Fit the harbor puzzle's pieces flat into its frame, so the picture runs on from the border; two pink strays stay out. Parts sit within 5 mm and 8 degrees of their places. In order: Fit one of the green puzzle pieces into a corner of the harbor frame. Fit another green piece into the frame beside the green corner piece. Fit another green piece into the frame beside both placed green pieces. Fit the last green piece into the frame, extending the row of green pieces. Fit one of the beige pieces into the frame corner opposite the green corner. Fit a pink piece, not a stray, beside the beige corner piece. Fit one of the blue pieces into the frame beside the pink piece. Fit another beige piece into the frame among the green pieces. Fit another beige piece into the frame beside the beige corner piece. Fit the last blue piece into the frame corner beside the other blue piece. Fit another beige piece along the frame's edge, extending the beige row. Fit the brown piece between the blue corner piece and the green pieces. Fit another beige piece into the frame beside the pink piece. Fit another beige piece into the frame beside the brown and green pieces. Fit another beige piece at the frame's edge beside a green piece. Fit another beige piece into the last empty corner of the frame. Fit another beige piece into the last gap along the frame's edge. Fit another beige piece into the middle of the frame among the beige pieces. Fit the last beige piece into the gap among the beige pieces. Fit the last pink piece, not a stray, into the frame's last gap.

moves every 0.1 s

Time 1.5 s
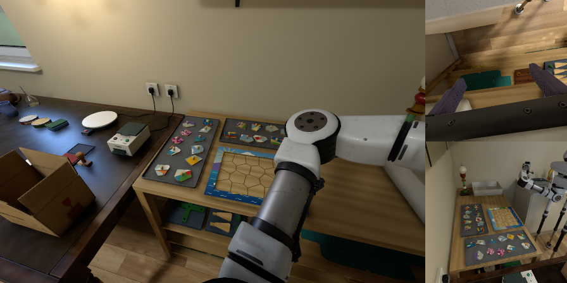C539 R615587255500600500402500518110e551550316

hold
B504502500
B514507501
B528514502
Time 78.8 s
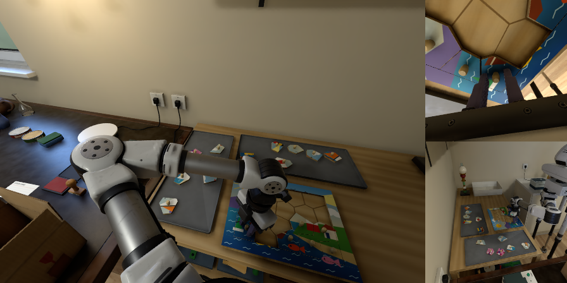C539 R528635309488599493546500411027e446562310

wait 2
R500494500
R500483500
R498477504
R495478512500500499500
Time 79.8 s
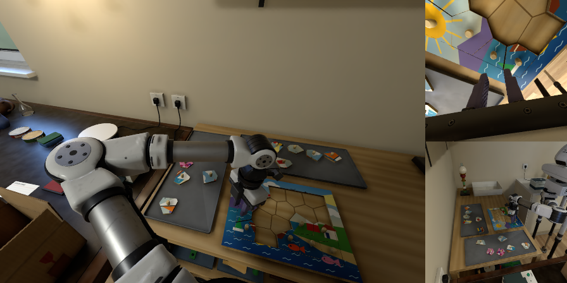C539 R522624322490599494546499411027e440559304

R475497553502501496500e487513489
R474499553502501496500
R473501553502501497500
R471503552503500497500
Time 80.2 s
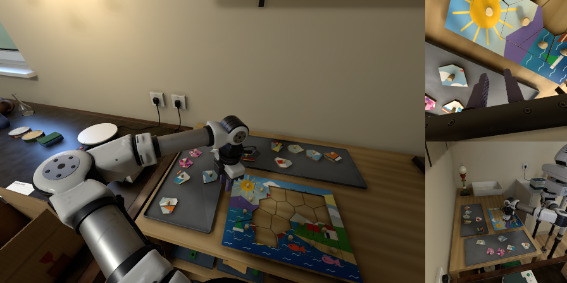C539 R512624343496600497545499410027e436564300

R473504548502500497500
R476505542502501497500
R483505533
R488505522502500499500
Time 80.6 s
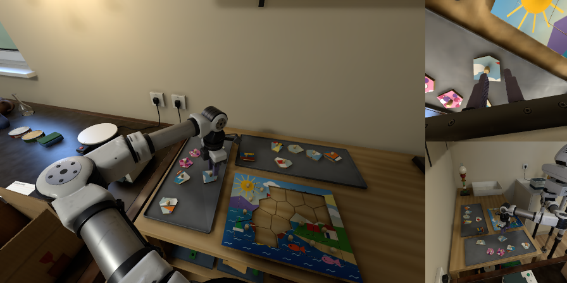C539 R502625361500600499544499410027e435567300

R494504512
R497503505
hold
hold
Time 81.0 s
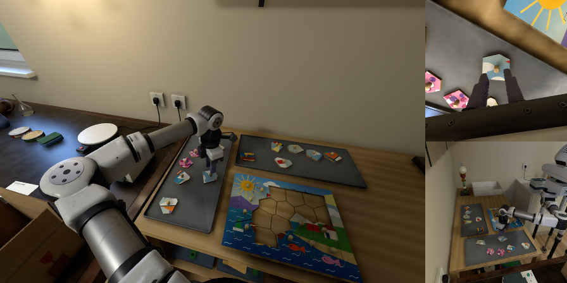C539 R500627364500600500544500410027e435568301

hold
hold
R500511499
R500521499
R500525499
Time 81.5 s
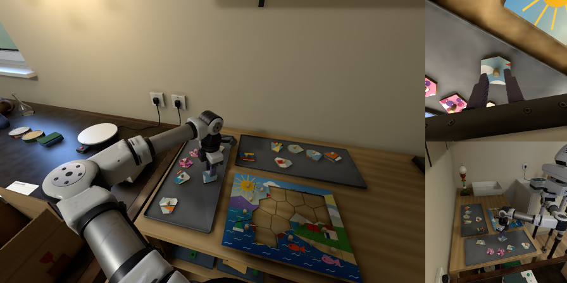C539 R500632363500600500544500410027e435570301

R500520500500500500473
R500512500
hold
hold
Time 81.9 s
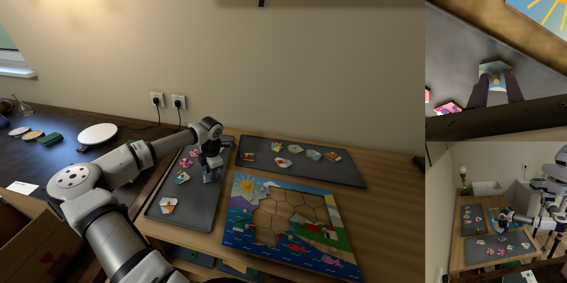C539 R500636363500600500544500410025e435573301

hold
hold
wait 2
R500498500
R500490500
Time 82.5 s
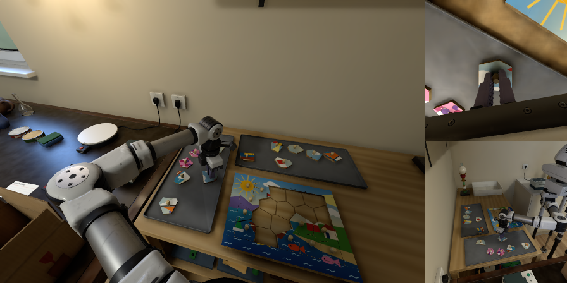C539 R500636363500600500544500410011e435572301

R501480499500501500500
R507472497500507500500
R515471494500514500500
R527478490500524500500
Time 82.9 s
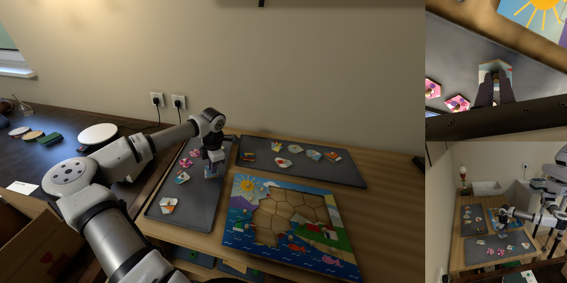C539 R503626362500600500536500407011e436568301

R537488487500532500500
R545494484499540500500
R549496483500544500500
R551497481500546500500
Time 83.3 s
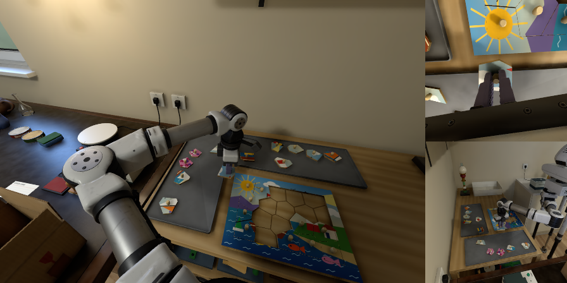C539 R520622356500600500484500401011e443567309

R551499481500545500500e527507525
R551500481499545500500
R551502482500546500500
R551503482500546500500
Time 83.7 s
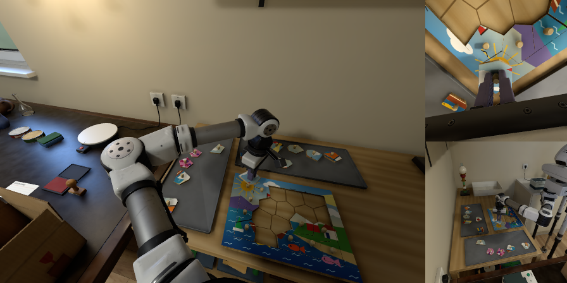C539 R540622349500600500429500430011e455569319

R550504482500545500500
R544505484500540500500
R537506487500533499500
R526513491500523499500
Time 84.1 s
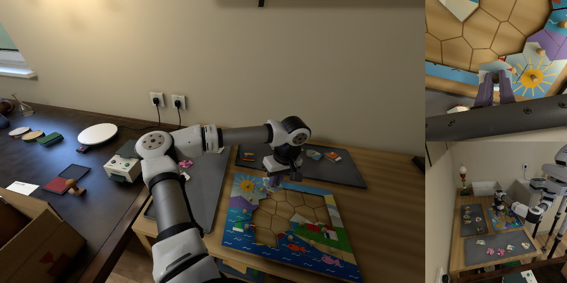C539 R558624342500600500402500479011e469570327

R516520494500515500500
R508517497500507500500
hold
hold
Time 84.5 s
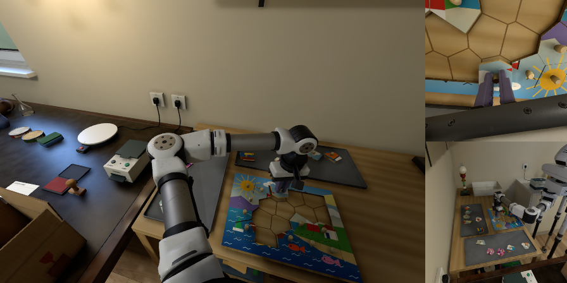C539 R563630341500600500400500493011e473573329

R499500500
hold
R500503500
R500507499499501500500
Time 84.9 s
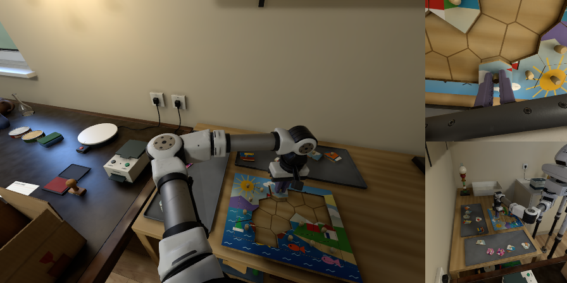C539 R563631341500600500400500492011e473574329

R499510499
R499510500500500500500
R499507501
R499505501
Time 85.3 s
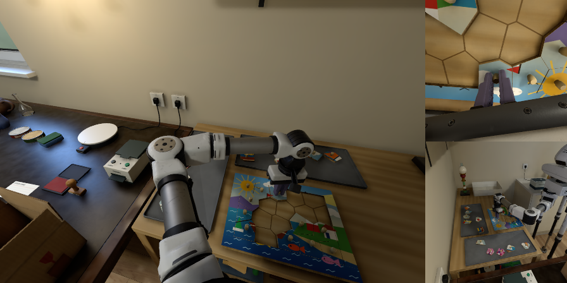C539 R562634341500600500400500493011e473575329

R499503501
hold
hold
R500500500
hold
R500500500500500500516
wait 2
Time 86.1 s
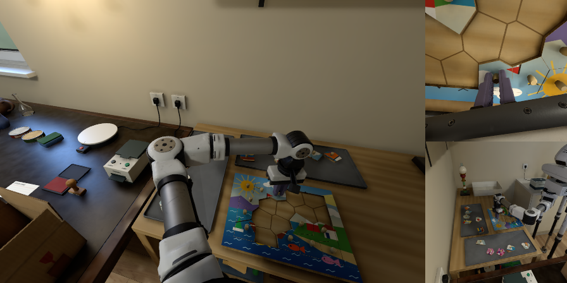C539 R562635341500600500400500493011e473576329

hold
hold
hold
R500499500
R500489500
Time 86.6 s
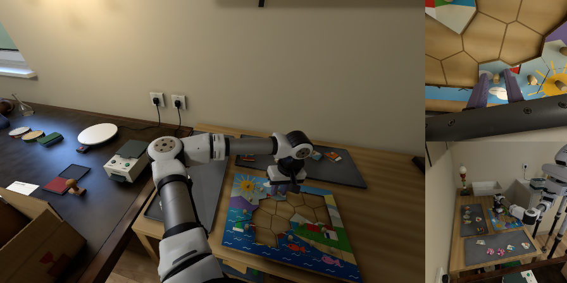C539 R562635341500600500400500493027e473576329

R499479502
R497475509
R493479519
R487485533500499500500
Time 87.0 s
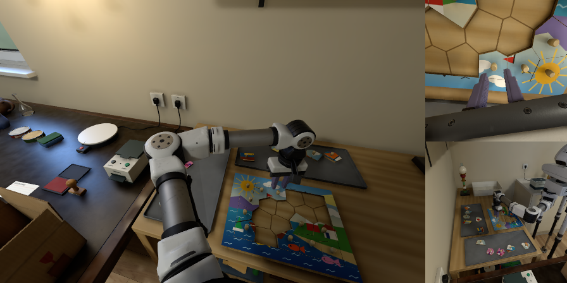C539 R561626345500600500400500493027e472572328

R482491545500498500500
R478495554500497500500
R476498559500497500500
R475500562
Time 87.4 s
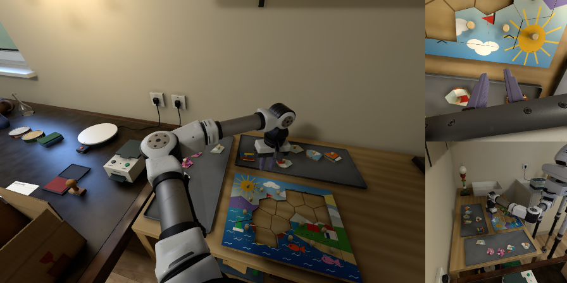C539 R553624365500600499401500489027e471571327

R476503561500498500500
R479505554501498500500
R482505545501498501500
R488506532
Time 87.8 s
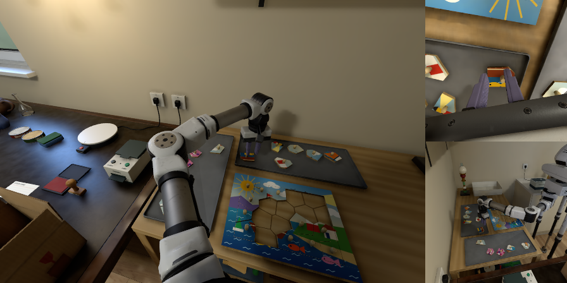C539 R544625387500600499401500487027e475572329

R493506521501499500500
R497505510
hold
hold
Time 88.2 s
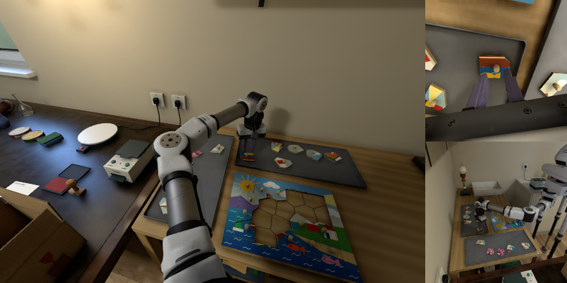C539 R542627392500600500401500486027e477573330

hold
R500511500
R500521500
R500525500
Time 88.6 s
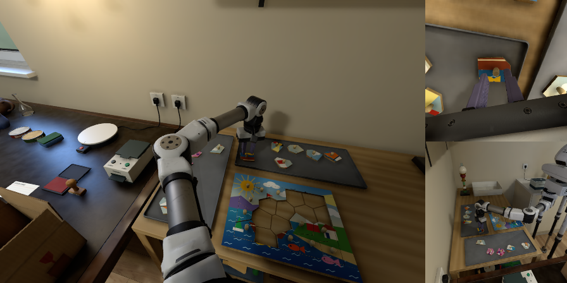C539 R542632392500600500401500486027e476575330

R500520500500500500473
R500511500
R500505500
hold
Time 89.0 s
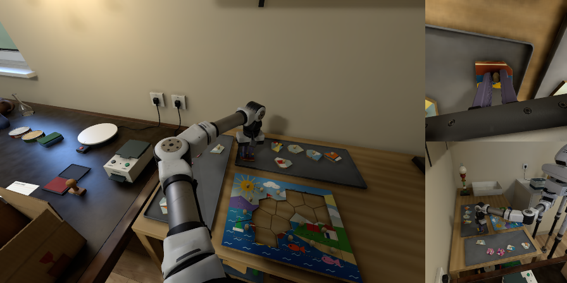C539 R542636392500600500401500486012e476577330

R500500500
hold
R500498500
R500490500
R500480499500499500500
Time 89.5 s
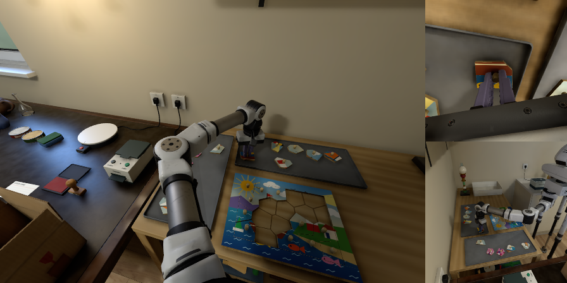C539 R542634392500600500401500486011e476577330

R501472493500493500500e498488499
R501470485500486500500e493488497
R502478474500475500500
R502488466500466500500
